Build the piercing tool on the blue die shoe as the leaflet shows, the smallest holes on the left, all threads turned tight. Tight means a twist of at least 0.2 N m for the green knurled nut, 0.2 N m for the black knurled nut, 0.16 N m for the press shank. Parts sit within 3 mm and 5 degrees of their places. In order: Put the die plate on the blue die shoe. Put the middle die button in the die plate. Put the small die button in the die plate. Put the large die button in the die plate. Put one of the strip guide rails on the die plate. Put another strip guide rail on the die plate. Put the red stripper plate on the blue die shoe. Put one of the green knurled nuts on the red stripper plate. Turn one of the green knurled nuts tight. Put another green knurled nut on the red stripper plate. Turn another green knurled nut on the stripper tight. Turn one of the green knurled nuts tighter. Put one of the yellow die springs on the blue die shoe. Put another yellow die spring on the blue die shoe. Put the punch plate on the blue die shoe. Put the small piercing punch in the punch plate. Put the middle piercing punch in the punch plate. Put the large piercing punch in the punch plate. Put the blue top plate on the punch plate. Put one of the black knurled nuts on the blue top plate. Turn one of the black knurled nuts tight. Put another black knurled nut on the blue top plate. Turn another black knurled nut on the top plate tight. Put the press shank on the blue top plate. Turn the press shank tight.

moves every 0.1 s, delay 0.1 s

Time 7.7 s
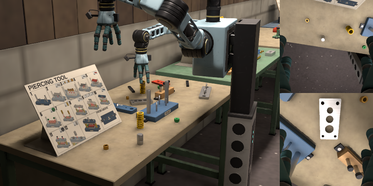C518 R500632726500600500475500597112t519434631i519566631m481566631r481434631e552571782 L467568617500600499539501592112t519566631i519434631m481434631r481566631e527533574

R501494501 Li500512500m500512500
R501506504501501500500t500511500i500489500m500489500r500511500 Lt500489500i500511500m500511500r500489500
R500523508501502501500t500511499i500490499m500490499r500511499 Lt500489500i500511500m500511500r500489500
R500542507t500511500i500489500m500489500r500511500 Lt500489500i500511500m500511500r500489500
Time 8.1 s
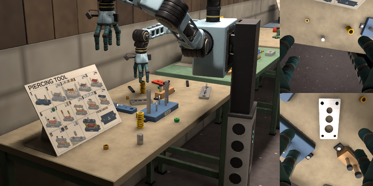C518 R500633727500600500475500597090t519447631i519553631m481553631r481447631e552570782 L467568617500600499539501592090t519553631i519447631m481447631r481554631e527533574

R500551505t500503500i500495500m500495500r500505500 Lt500489500i500511500m500511500r500489500
R501548502t500513500i500480500m500480500r500520500 Lt500489500i500511500m500511500r500489500
R502538501t500503500i500496500m500496500r500504500 Lt500489500i500511500m500511500r500489500
R502523501t500513499i500482498m500482498r500518498 Lt500489500i500511500m500511500r500489500
